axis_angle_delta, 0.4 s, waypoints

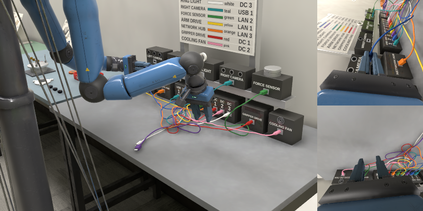R 382 -405 136, 33 10 -94, -29 96 0, 34. L 570 139 170, 42 -91 0, 0 -1 -100, 11. Base. Camera -462 -1209 654, 58 72 -38, 76 -64 -5

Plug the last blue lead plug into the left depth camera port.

right position: 0.0 0.0 0.0
left position: 0.5 1.1 0.4; rotation: 0.71 0.66 0.26 0.1; gripper: 0.0
base: 0.0 0.0 0.0
